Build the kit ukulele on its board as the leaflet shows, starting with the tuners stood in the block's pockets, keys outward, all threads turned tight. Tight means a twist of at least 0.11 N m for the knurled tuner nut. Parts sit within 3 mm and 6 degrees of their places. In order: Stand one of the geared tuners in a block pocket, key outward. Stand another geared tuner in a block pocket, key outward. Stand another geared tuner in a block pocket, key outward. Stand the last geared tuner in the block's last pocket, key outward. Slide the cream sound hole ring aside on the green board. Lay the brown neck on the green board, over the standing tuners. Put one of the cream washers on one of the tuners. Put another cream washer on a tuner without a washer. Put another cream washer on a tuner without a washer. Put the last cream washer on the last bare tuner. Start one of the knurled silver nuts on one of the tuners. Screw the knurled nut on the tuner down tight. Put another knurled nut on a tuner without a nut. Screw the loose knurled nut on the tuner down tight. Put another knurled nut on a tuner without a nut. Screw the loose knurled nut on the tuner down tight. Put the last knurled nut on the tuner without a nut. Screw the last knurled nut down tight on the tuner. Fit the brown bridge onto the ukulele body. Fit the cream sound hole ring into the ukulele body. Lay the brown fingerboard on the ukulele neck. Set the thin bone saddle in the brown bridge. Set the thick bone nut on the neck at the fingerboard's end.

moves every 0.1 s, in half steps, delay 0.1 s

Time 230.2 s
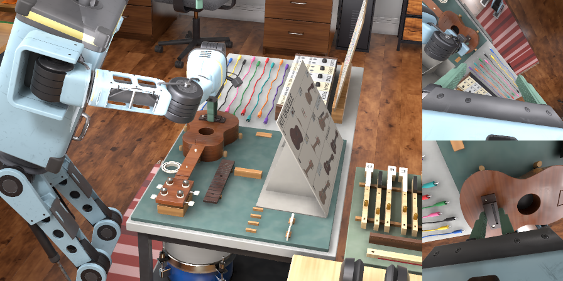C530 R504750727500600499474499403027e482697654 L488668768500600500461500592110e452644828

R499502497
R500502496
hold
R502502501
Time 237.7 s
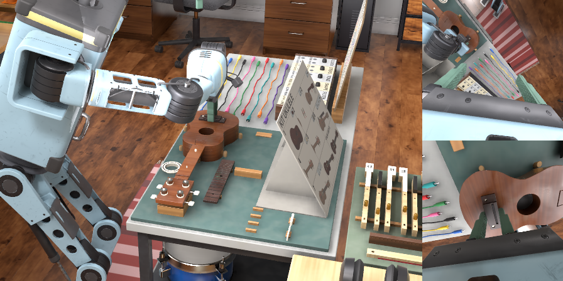C530 R504750727500600499474499403027e482697653 L488668768500600500461500592110e452644828

R500506500500500500500
hold
hold
hold
R495466492500498500500
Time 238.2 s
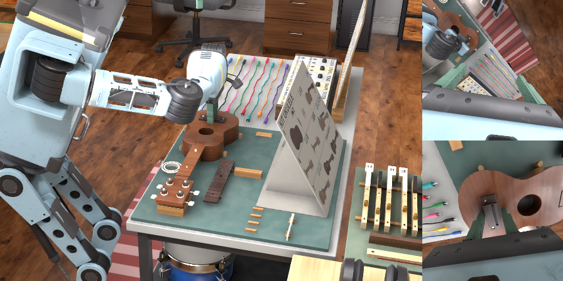C530 R504751727500600499474499403037e482698653 L488668768500600500461500592110e452644828

R489438481
R471448450500496500500
R451480418500492500500
R441496400500492500500
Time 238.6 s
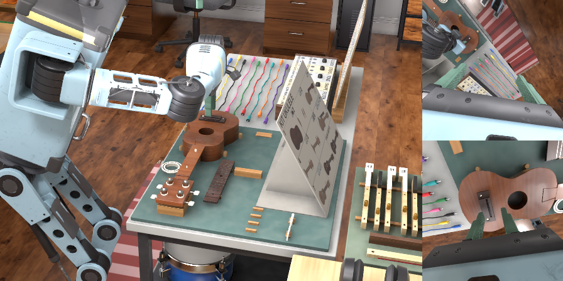C530 R501742722500600499476499403037e484695647 L488668768500600500461500592110e452644828

R439500399501492503500
R438502400499492502500
R438504400499492502500
R440512401499492502500
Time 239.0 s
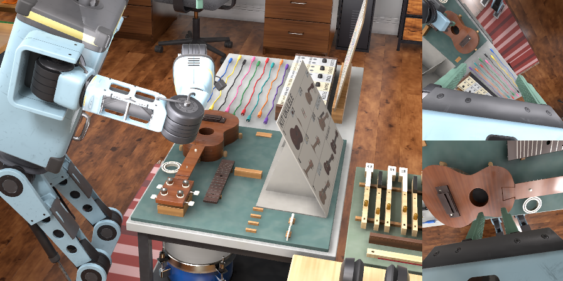C530 R488741700500600500482500402037e483698624 L488668768500600500461500592110e452644828

R443524404499492502500
R452548419499492502500
R462566437499492502500
R476560460499494502500
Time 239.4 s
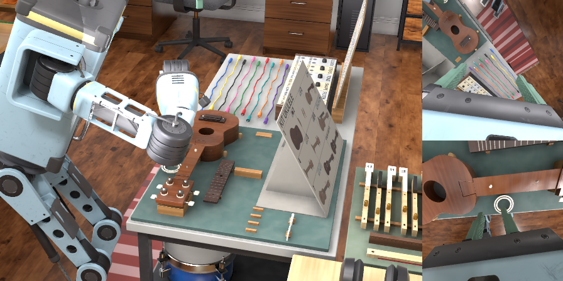C530 R477747680500600500488500401037e475701604 L488668768500600500461500592110e452644828

R487542480500496500500
R495522492
Re501496498
hold
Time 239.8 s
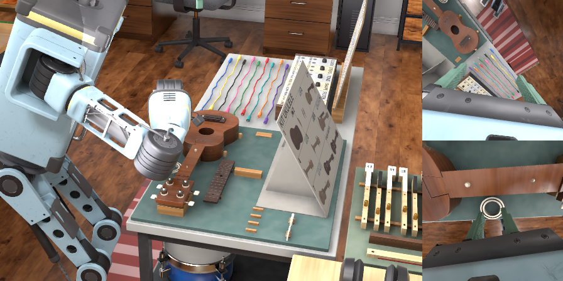C530 R473757674500600500491500400037e470706597 L488668768500600500461500592110e452644828

hold
R500500500500500500535
hold
hold
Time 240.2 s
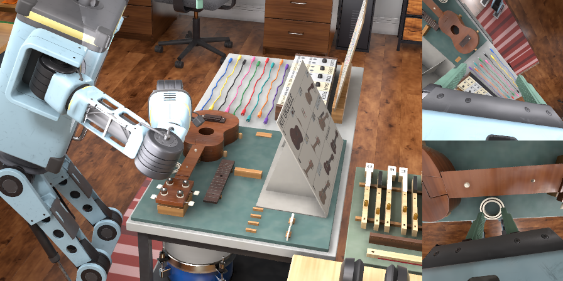C530 R473757674500600499491499400041e470705597 L488668768500600500461500592110e452644828

hold
hold
hold
R500502500
R502518501
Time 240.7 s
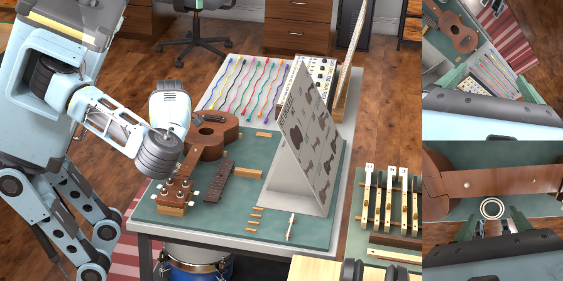C530 R473757674500600499491499400072e470705597 L488668768500600500461500592110e452644828

R502532501
R499530502
R500520500
R500510500
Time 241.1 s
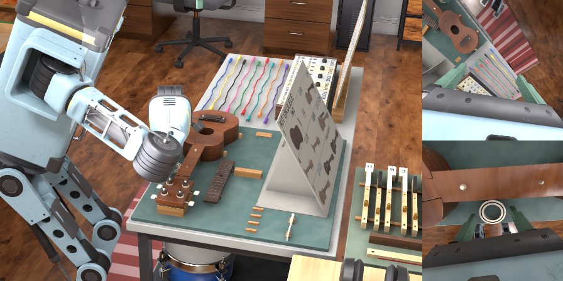C530 R473762674500600499491499400072e469707598 L488668768500600500461500592110e452644828

hold
hold
hold
R500500500500500500460
R500500500500500500460
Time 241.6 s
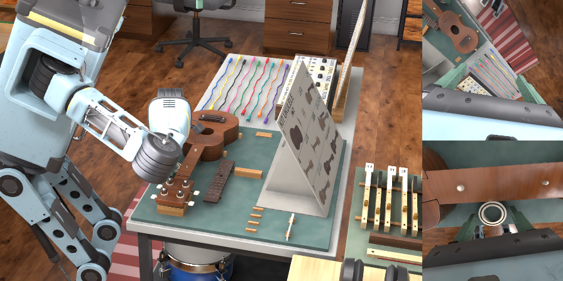C530 R473763674500600499491499400072e469708598 L488668768500600500461500592110e452644828

R500500500500500500460
R500500500500500500490
R500500500500500500490
R500500500500500500490
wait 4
R501466503
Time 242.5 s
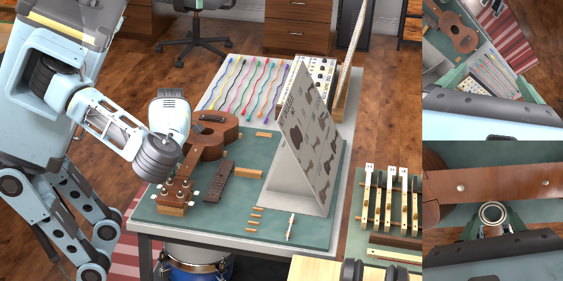C530 R473763674500600499491499400058e469708598 L488668768500600500461500592110e452644828

R505430508
R516418523
R530428541
R547450559
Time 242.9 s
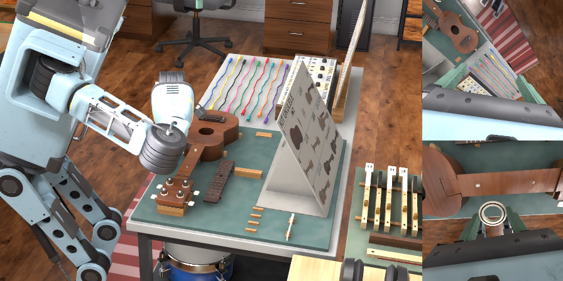C530 R476749678500600499491499400058e473703600 L488668768500600500461500592110e452644828

R559474574e539478575
R562492581e533484581
R562498581
R560504577
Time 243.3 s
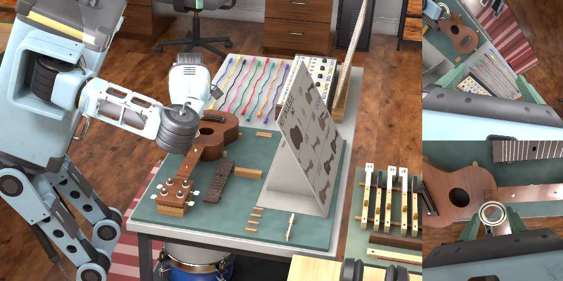C530 R488744694499600499491499400058e481698616 L488668768500600500461500592110e452643828

R557510570
R541514551
R525516531
R511512512
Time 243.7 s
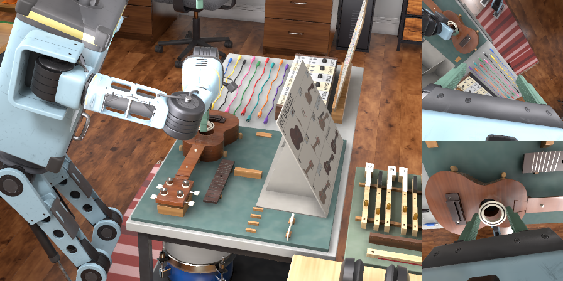C530 R498746707499600499491499400058e484697631 L488668768500600500461500592110e452643828

hold
R500500500
hold
R500502500
R500508500
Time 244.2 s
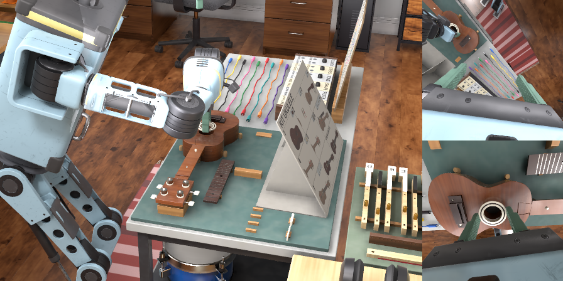C530 R499747708500600499491499400058e484698633 L488668768500600500461500592110e452643828

R498514499
R500512500
R500508500
R499510502
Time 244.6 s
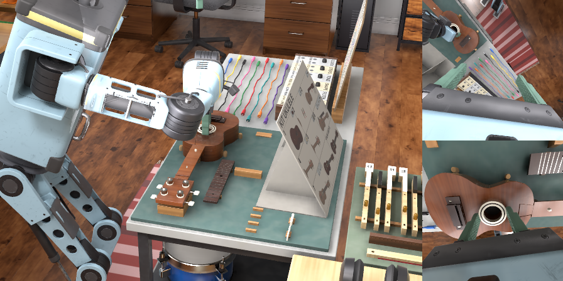C530 R499749708500600499491499400058e483699633 L488668768500600500461500592110e452643828

R500516500
R500512500
hold
hold
R500504500500500500511
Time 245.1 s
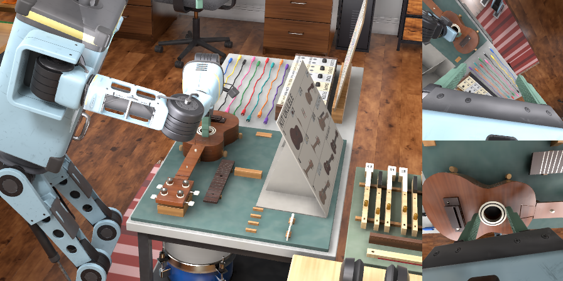C530 R499751708500600499491499400058e483700633 L488668768500600500461500592110e452643828

hold
hold
hold
hold
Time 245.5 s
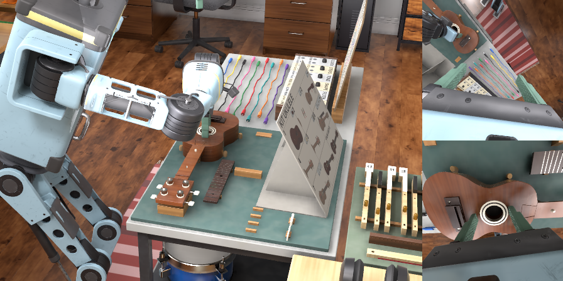C530 R499751708500600499491499400069e483700634 L488668768500600500461500592110e452643829

hold
R501478484500488500500
R503456466500474500500
R508462436500458500500
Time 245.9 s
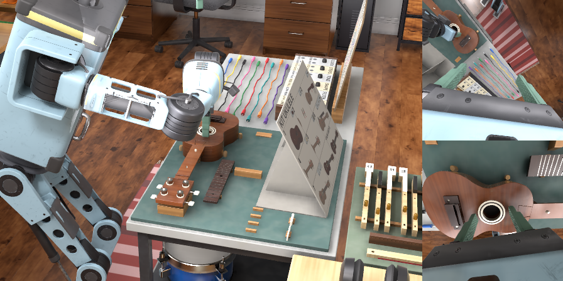C530 R499748706500600499498499400069e483699632 L488668768500600500461500592110e452644828

R509488408500444500500
R512500393500436500500
R511500391499434502500
R512500393499434502500
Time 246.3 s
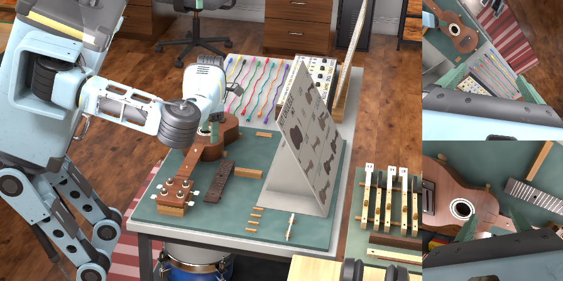C530 R501745686500600499539499408069e482694615 L488668768500600500461500592110e452644828

R512500393500434500500
R512506393500434500500
R511512395500434500500
R510532407500436500500
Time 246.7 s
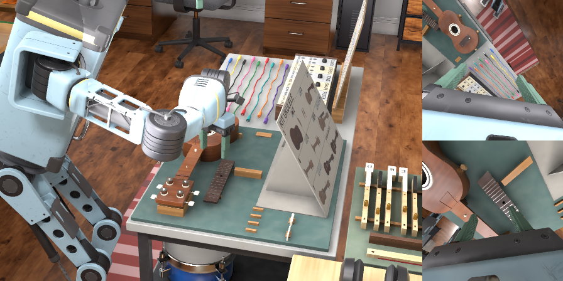C530 R504746663500600499578500437069e474691596 L488668768500600500461500592110e452643829

R510548423500440500500
R507548449499456502500
R502536475500472500500
R501520491498486499500
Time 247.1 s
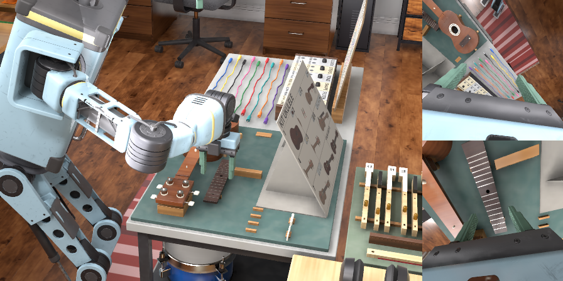C530 R506755649499600500596501471069e466692585 L488668768500600500461500592110e452644828

hold
R502500501500500500500
hold
R499504502500500500483
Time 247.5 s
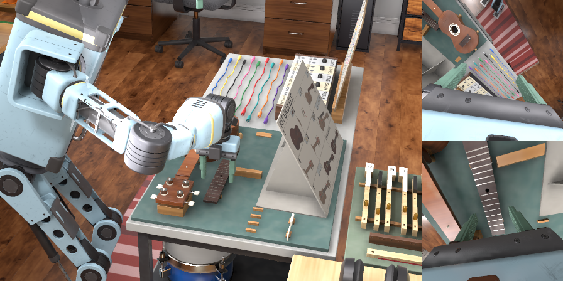C530 R506756648499600499597500474069e465693584 L488668768500600500461500592110e452643828

R499518502
R500532500
R500530500
R500518500
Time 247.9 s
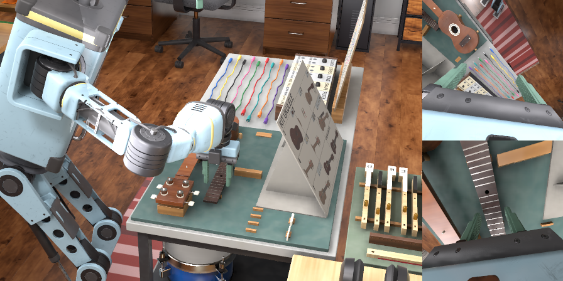C530 R506761648499600499597501474052e465695585 L488668768500600500461500592110e452643828

R500508500
hold
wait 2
R500500500500500500460
R500500500500500500460
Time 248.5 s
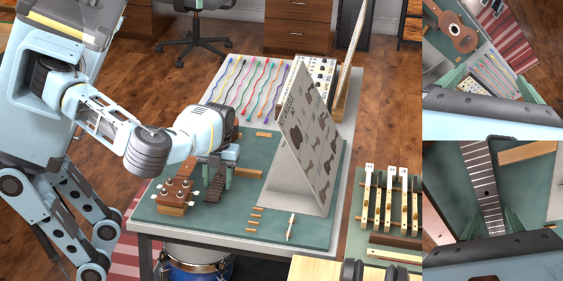C530 R506762649499600499597500474052e465696585 L488668768500600500461500592110e452643828

R500500500500500500460
R500500500500500500461
hold
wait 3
R498462503e503476495
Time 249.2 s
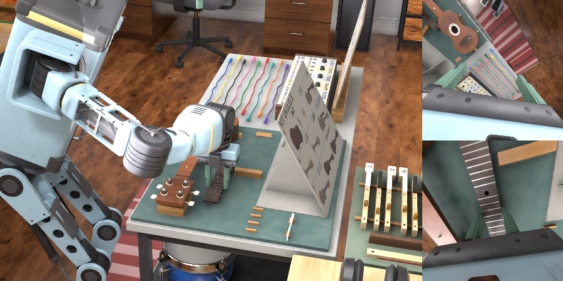C530 R506762649499600499597500474038e465696585 L488668768500600500461500592110e452643828

R492424509
R473410528
R449424550
R434458569
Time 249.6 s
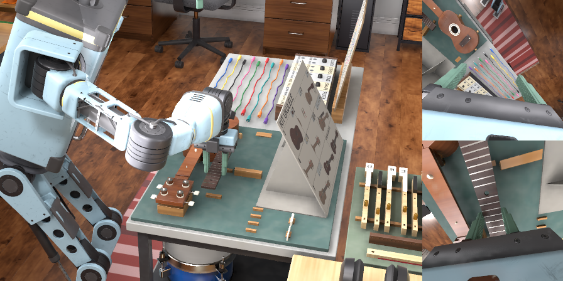C530 R503750651500600499597500474038e466690584 L488668768500600500461500592110e452643828

R428492575
R445514555
R469518533
R486514515
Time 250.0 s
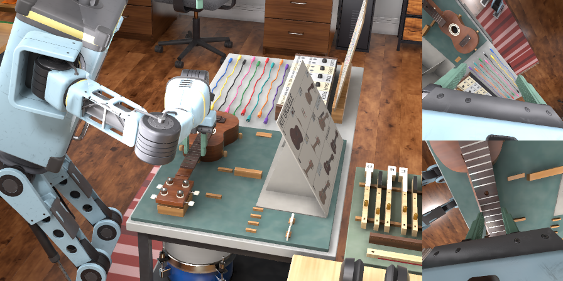C530 R490745665500600499597500475038e471691591 L488668768500600500461500592110e452643828

hold
R500500500
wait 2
R501506498
R500512500
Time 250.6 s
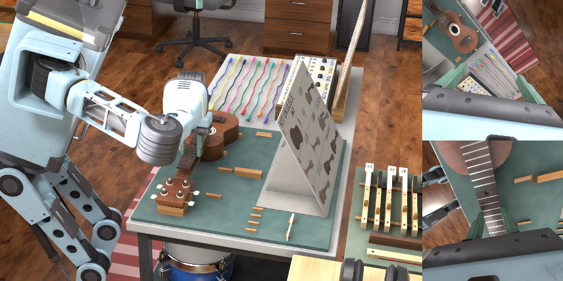C530 R488747667500600499597500475038e471692592 L488668768500600500461500592110e452643828

R500512500
R500508500
R500510500
R500514500
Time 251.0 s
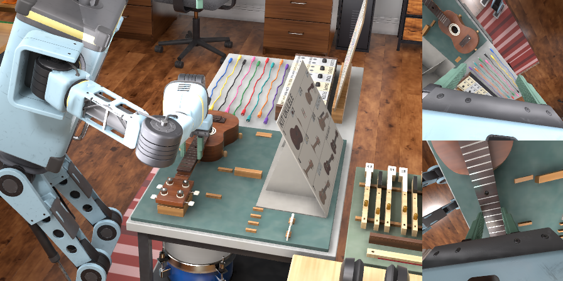C530 R488749667500600499597500475038e471693592 L488668768500600500461500592110e452643828

hold
hold
R500504500500500500510
hold
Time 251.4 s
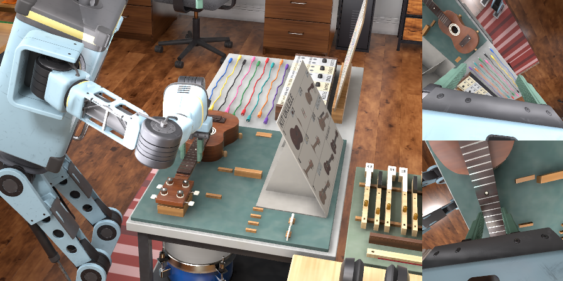C530 R488751667499600499597500475038e471694592 L488668768500600500461500592110e452643828

hold
hold
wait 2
R504474486500518500500
R511452469500538500500e490470472
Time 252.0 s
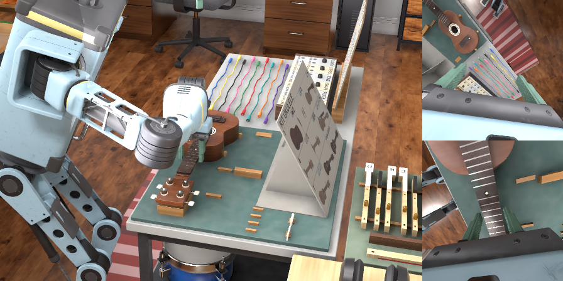C530 R488751667499600499597500475048e471694592 L488668768500600500461500592110e452643828

R521462438500564500500
R530488410502584501500
R536500397502594501500
R535502394499596502500
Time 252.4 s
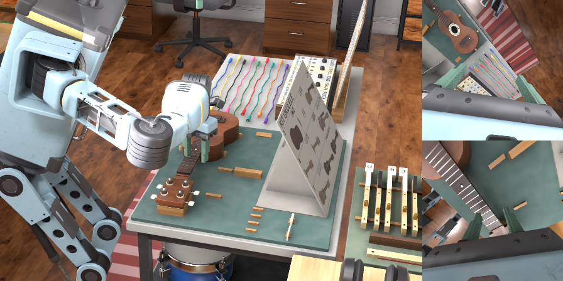C530 R492744654499600500576500435048e464690583 L488668768500600500461500592110e452644828

R535502394499596502500
R536500397500594500500e452486460
R542502398500596500500e460488469
R549504403500596500500e473492480
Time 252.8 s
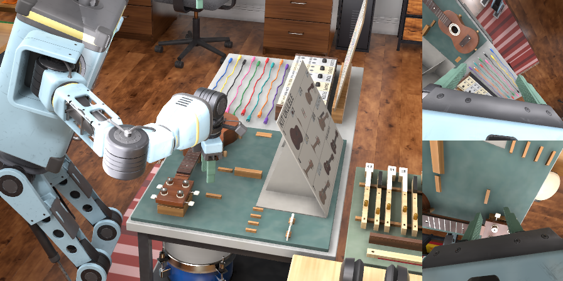C530 R500745631498600500514501401048e453688571 L488668768500600500461500592110e452644828

R562510412497596501500
R575518425497594501500
R587522442500594500500
R595526452500596500500
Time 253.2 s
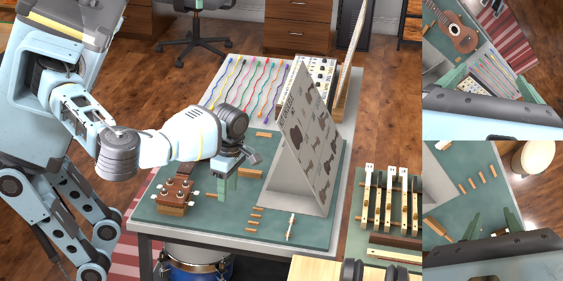C530 R514747612498600500445499417048e451688570 L488668768500600500461500592110e452644828

R597528458498594499500
R597528460498592499500
R587524466498582499500
R576522471498572499500
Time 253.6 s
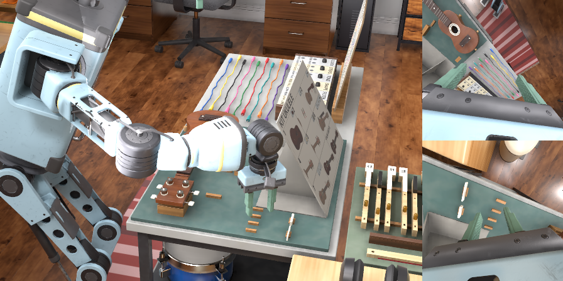C530 R534753603498600501404499474048e462692580 L488668768500600500461500592110e452644828

R566518476498562499500
R551514483498546499500
R533508490498528499500
R514504497498512499500
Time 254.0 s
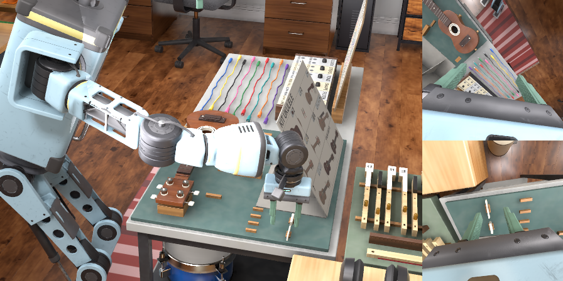C530 R548757597499600501402498520048e472693594 L488668768500600500461500592110e452644828

R504500500
hold
hold
hold
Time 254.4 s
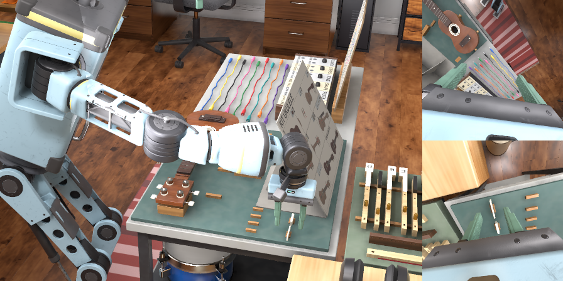C530 R550757597499600501403499525048e474692597 L488668768500600500461500592110e452644828

R500518500500502500468
R500534500
R499532502
R502520501
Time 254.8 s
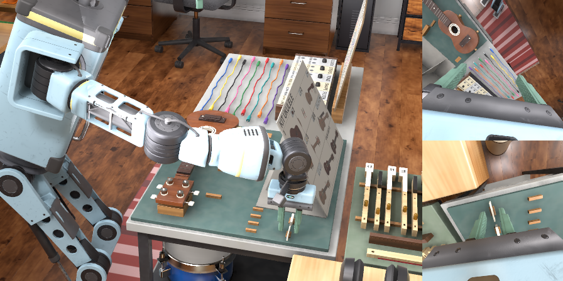C530 R550762597499600501403499526021e474694598 L488668768500600500461500592110e452644828

hold
hold
R498500499
hold
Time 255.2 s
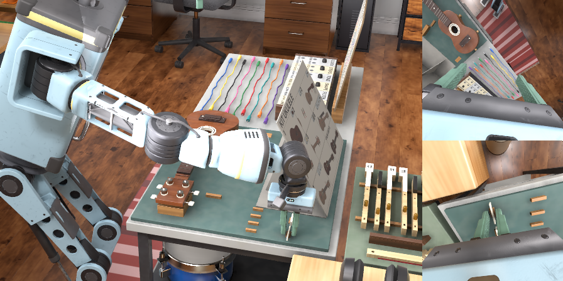C530 R550763597499600501403499526016e475695599 L488668768500600500461500592110e452644828

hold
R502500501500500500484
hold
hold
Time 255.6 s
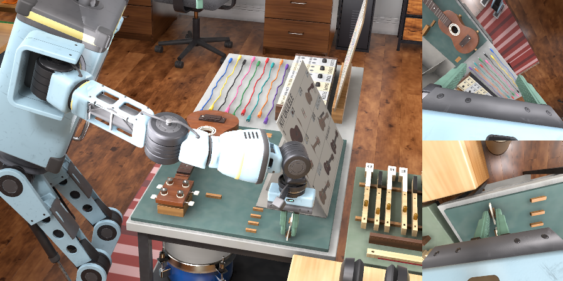C530 R550763597499600501403499526008e475695599 L488668768500600500461500592110e452644828

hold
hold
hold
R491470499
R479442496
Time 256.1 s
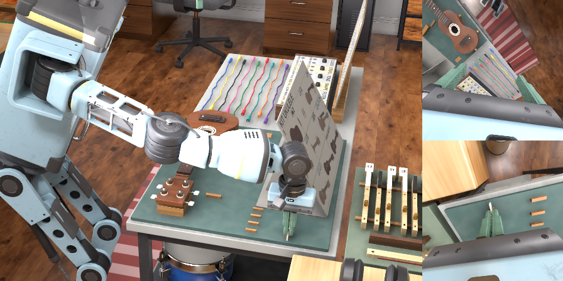C530 R550763597499600500403499526002e475695599 L488668768500600500461500592110e452644828

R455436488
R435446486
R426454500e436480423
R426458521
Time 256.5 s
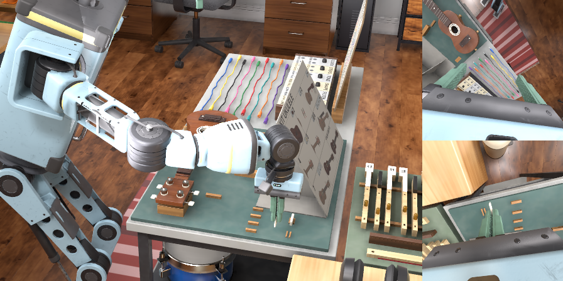C530 R540750594500600500403500526002e466691584 L488668768500600500461500592110e452644828

R441470550
R458484573501496503500
R471494586501476503500
R479498591500452500500
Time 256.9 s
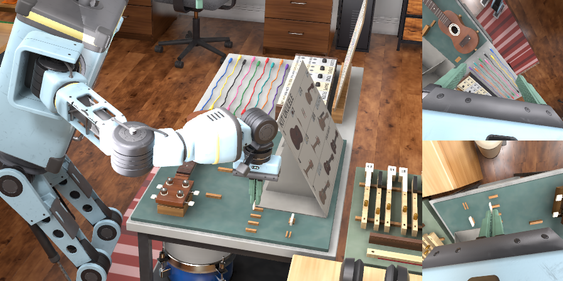C530 R528744606499600500403499523002e458689575 L488668768500600500461500592110e452644828

R483500592500424500500
R483500592499404502500
R483500592499396502500
R483500592500394500500e528496530
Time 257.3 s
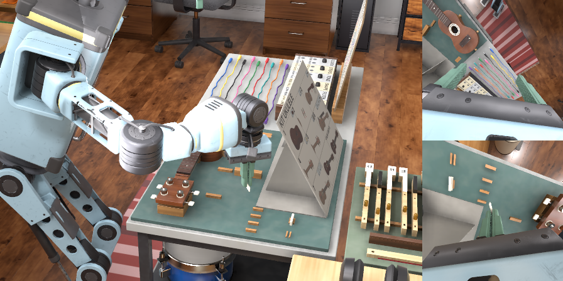C530 R524744626499600499407499463002e462690579 L488668768500600500461500592110e452644828

R483500589500394500500e530494531
R482500591500394500500e533496538
R482502591500394500500
R485498590500396500500
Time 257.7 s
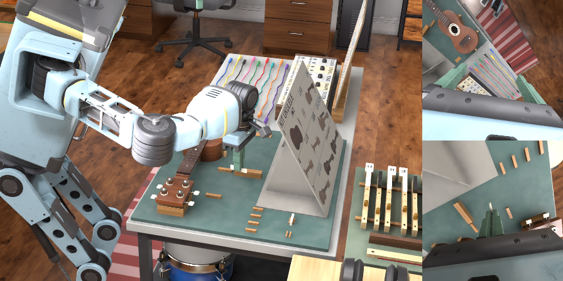C530 R520744645500600498461498408002e468690587 L488668768500600500461500592110e452644828

R483502589499394502500
R485500590500394500500
R485500590500394500500
R483500592500394500500
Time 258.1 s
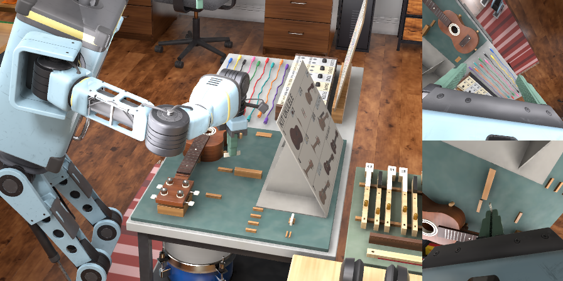C530 R516744665500600498539498408002e475689598 L488668768500600500461500592110e452643828

R483498589500396500500
R482500591500394500500
R483500592500394500500
R483500592502394501500
